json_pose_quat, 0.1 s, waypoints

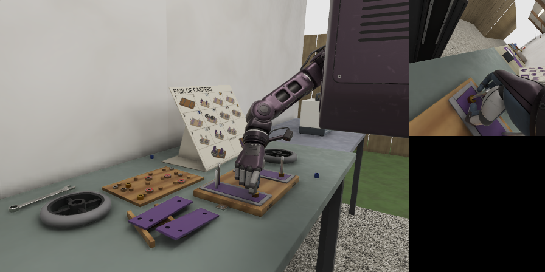R 299 -147 34, 0 2 -100, -26 96 2, 17, tips 14 19 91, 14 60 92, 5 37 62, -8 34 56, -18 33 50. Base. Camera 28 445 307, 57 -80 -21, -81 -58 1
{"arm": {"position": [0.299, -0.147, 0.034], "rotation": [0.004, -0.133, 0.991, 0.011], "gripper": 0.017, "thumb": [0.014, 0.019, 0.091], "index": [0.014, 0.060, 0.092], "middle": [0.005, 0.037, 0.062], "ring": [-0.008, 0.034, 0.056], "little": [-0.018, 0.033, 0.050]}, "base": [0.000, 0.000, 0.000]}

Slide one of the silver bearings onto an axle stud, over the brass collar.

{"arm": {"position": [0.299, -0.147, 0.062], "gripper": 0.018, "thumb": [0.014, 0.018, 0.091], "index": [0.014, 0.061, 0.092], "ring": [-0.008, 0.034, 0.055]}}
